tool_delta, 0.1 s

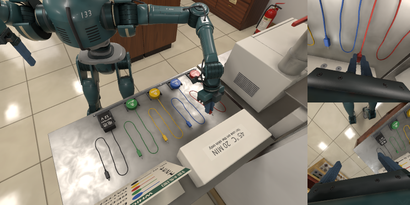R -431 313 359, 0 100 0, 100 0 6, 110. L 253 627 380, 15 96 -25, 86 0 51, 13. Base. Camera 680, -1 83 56, 100 1 0

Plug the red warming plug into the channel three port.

R500500500 L491461499500500501487 B500500500
